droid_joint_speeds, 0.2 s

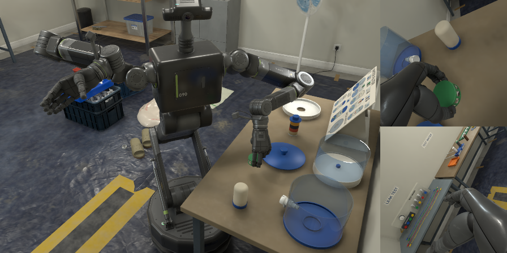R joints 26 119 8 138 -124 97 8, 373 -465 531, 95 -28 -15, -31 -92 -22, 96, tips 15 -12 123, 21 106 124, 4 106 125, -13 107 122, -28 104 102. L joints 37 66 -58 142 -143 73 -129, 317 198 83, -12 5 -99, -93 34 13, 48, tips 16 -15 124, 24 -78 125, 6 -79 125, -10 -43 56, -22 -41 51. Torso joints 249. Base. Camera 1188 -355 940, -79 24 -56, 31 95 -3

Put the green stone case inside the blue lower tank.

[0.00, 0.00, 0.00, 0.00, 0.00, 0.00, 0.00, 0.00, 0.000, 0.000, 0.000, 0.000, 0.000, 0.000, 0.000, 0.000, 0.000, 0.000, 0.000, 0.000, 0.000, 0.000, 0.000, 0.03, 0.01, 0.02, -0.02, 0.06, 0.00, -0.03, 0.65, 0.000, 0.002, 0.000, -0.001, 0.006, -0.005, 0.000, 0.001, -0.005, 0.000, 0.000, 0.000, 0.000, 0.000, 0.000, 0.000, 0.000, 0.000, 0.00]
